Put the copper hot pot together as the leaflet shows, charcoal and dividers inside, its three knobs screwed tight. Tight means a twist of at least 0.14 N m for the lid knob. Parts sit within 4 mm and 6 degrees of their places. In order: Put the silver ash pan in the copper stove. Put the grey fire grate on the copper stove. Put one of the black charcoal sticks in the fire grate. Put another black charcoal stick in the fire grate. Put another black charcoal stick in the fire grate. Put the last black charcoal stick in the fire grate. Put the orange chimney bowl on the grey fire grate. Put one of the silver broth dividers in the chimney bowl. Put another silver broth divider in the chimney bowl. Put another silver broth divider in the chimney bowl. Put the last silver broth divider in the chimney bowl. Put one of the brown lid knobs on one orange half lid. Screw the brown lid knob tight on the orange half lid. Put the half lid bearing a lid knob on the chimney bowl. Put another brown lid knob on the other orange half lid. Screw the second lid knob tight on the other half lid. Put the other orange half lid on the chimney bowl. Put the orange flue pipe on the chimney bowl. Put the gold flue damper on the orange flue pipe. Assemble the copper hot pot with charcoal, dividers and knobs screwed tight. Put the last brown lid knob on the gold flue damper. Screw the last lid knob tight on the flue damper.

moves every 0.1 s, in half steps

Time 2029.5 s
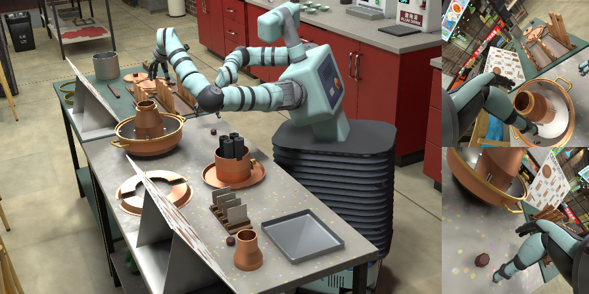C526 R470714768500600500405500532081t513489603i518589604m504590605e512672833 L431660733501600501565500424081t513511603i518411604m503410606e481656665

hold
B504496500
B513487499
B521478499
B525474499
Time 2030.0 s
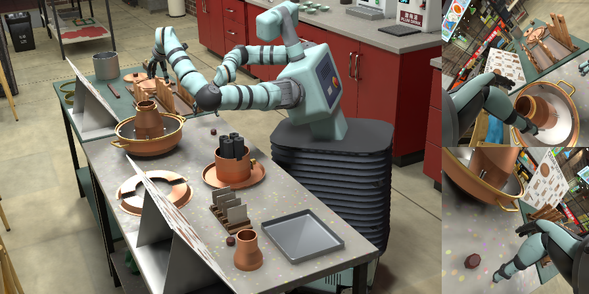C526 R468714775500600500405500532081t513489603i518589604m504590605e510672841 L428660739500600501565500424081t513511603i518411604m503410606e477656672

B522478499
B513488499
hold
hold
hold
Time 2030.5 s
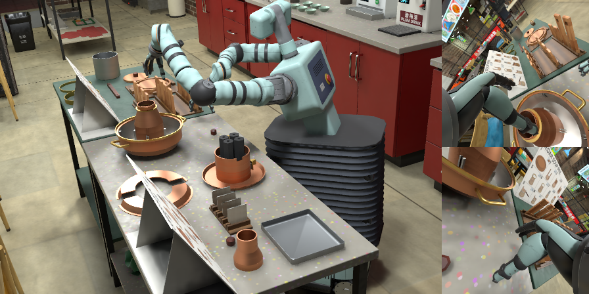C526 R464714784500600500405500532081t513489603i518589604m504590605e507672848 L425660749500600500564500423081t513511603i518411604m503410606e475656679

hold
hold
hold
hold
hold
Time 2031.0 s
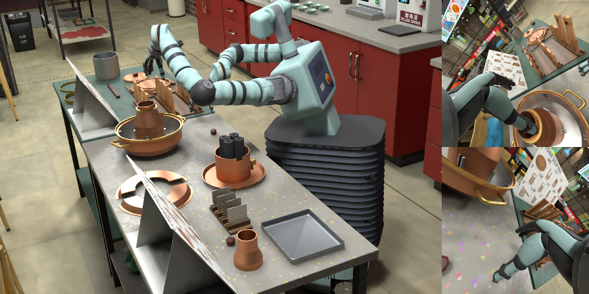C526 R464714784500600500405500533081t513489603i518589604m504590605e507672848 L425660749501600501564500423081t513511603i518411604m503410606e474656680

hold
R502498503
hold
hold
hold
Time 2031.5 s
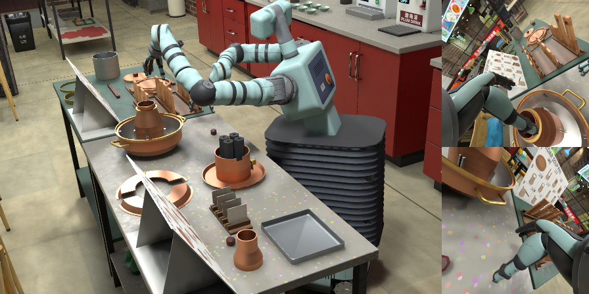C526 R464714784500600500405500533081t513489603i518589604m504590605e507672848 L425660749501600500564500423081t513511603i518411604m503410606e474656680

hold
hold
hold
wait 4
B499501500
B493508500
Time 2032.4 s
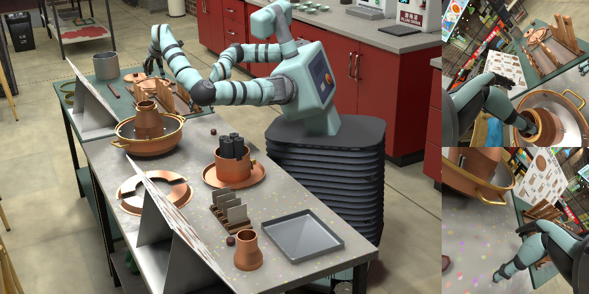C526 R464714784500600500405500532081t513489603i518589604m504590605e507672848 L425660749501600500564500423081t513511603i518411604m503410606e474656680

B483518501
B476525501
B476526501
B482519501
hold
